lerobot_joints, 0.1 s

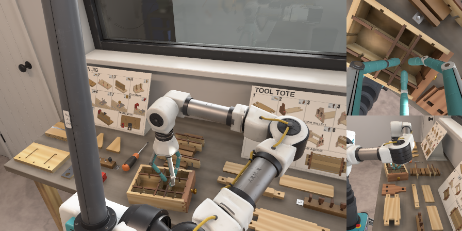R joints 112 24 -87 113 -78 92 -14, 404 32 73, 2 3 -100, 23 -97 -2, 21, tips 0 -17 200, 14 8 199, -16 9 200. Torso joints 218. Base. Camera -216 -365 831, 73 41 -55, 44 -89 -9
{"j1.pos": 111.5, "j2.pos": 23.9, "j3.pos": -86.7, "j4.pos": 113.0, "j5.pos": -78.2, "j6.pos": 91.7, "j7.pos": -13.5, "grip.pos": 12, "thumb_x.pos": 0.0, "thumb_y.pos": -16.5, "thumb_z.pos": 199.6, "index_x.pos": 13.7, "index_y.pos": 7.9, "index_z.pos": 199.2, "middle_x.pos": -16.0, "middle_y.pos": 9.0, "middle_z.pos": 199.9, "t1.pos": 218.1, "forward.pos": 0.0, "left.pos": 0.0, "turn_left.pos": 0.0}

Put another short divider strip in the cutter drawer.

{"j1.pos": 111.0, "j2.pos": 22.2, "j3.pos": -85.3, "j4.pos": 102.4, "j5.pos": -78.9, "j6.pos": 95.0, "j7.pos": -38.7, "grip.pos": 12, "thumb_x.pos": 0.0, "thumb_y.pos": -16.6, "thumb_z.pos": 199.5, "index_x.pos": 13.8, "index_y.pos": 7.9, "index_z.pos": 199.1, "middle_x.pos": -14.9, "middle_y.pos": 7.7, "middle_z.pos": 199.5, "t1.pos": 218.1, "forward.pos": 0.0, "left.pos": 0.0, "turn_left.pos": 0.0}
